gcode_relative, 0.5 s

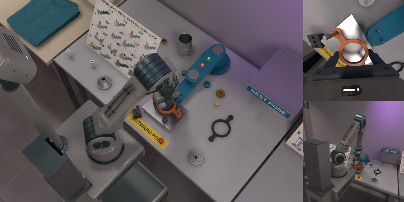R 405 -41 89, 0 0 -100, 87 -50 0, 91. Base. Camera -160 -522 1555, 32 33 -89, 68 -73 -3

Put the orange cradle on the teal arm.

G91 G1 X0.5 Y-0.2 Z-10.7 A0.0 B0.0 C0.0 S81.2
